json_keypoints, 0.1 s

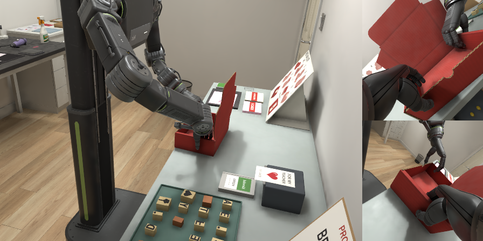R 405 -127 829, -1 5 -100, -8 100 5, 4, tips 14 34 102, 18 51 105, 4 50 104, -10 52 102, -24 54 92. L 346 61 857, 26 -3 -97, -96 12 -26, 40, tips 13 -12 105, 17 -66 105, 3 -65 105, -10 -66 102, -23 -68 92. Base. Camera 590 -1135 1430, -22 87 -44, 96 27 5
{"right": {"points": [405.6, -133.6, 948.7, 405.8, -139.2, 828.2, 403.8, -115.3, 829.5], "thumb": [14.2, 33.9, 102.1], "index": [17.8, 51.2, 104.6], "middle": [3.6, 49.9, 104.1], "ring": [-10.3, 51.7, 102.4], "little": [-23.6, 53.5, 92.0]}, "left": {"points": [315.0, 64.8, 972.8, 316.9, 64.6, 849.1, 374.8, 57.3, 864.8], "thumb": [12.5, -12.5, 104.6], "index": [17.5, -65.7, 105.0], "middle": [3.2, -65.2, 105.4], "ring": [-10.3, -66.3, 102.4], "little": [-23.2, -67.6, 91.7]}, "base": [0.0, 0.0, 0.000]}

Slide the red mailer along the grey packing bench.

{"right": {"points": [449.8, -124.8, 949.9, 450.1, -128.5, 829.5, 448.1, -108.6, 830.5], "thumb": [15.2, 51.9, 93.1], "index": [16.8, 37.2, 99.6], "middle": [3.5, 43.7, 101.4], "ring": [-10.3, 46.7, 102.4], "little": [-22.6, 48.5, 92.0]}, "left": {"points": [357.3, 69.8, 973.2, 359.2, 69.7, 849.5, 417.0, 63.9, 865.0], "thumb": [12.7, -12.8, 104.6], "index": [17.4, -65.4, 105.1], "middle": [3.3, -65.4, 105.4], "ring": [-10.4, -66.6, 102.4], "little": [-23.3, -67.9, 91.8]}, "base": [-0.1, 0.0, 0.000]}
